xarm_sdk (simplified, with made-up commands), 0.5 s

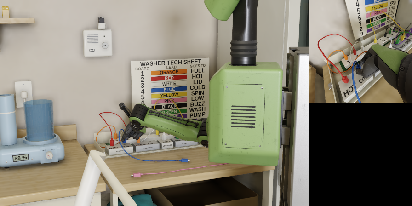R 547 -592 62, 64 -19 -74, -31 -95 -2, 2, tips 16 35 124, 16 59 126, 7 44 67, -10 42 59. Base. Camera 26 1054 542, 23 -96 -19, -97 -23 -1
arm.set_servo_cartesian([546.9, -592.4, 62.0, -178.4, -41.9, -18.9])
arm.set_gripper_position(15)
arm.move_thumb(16.0, 34.7, 123.9)
arm.move_index(15.7, 58.7, 125.8)
arm.move_middle(6.6, 44.2, 67.1)
arm.move_ring(-9.8, 42.2, 59.0)
base.move(0.0, 0.0, 0.0)

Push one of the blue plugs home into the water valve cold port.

arm.set_servo_cartesian([547.1, -592.5, 55.4, -178.4, -41.9, -18.4])
arm.set_gripper_position(0)
arm.move_thumb(19.0, 65.7, 110.1)
arm.move_index(21.8, 27.9, 110.4)
arm.move_middle(6.6, 44.2, 65.0)
arm.move_ring(-9.8, 42.2, 58.0)
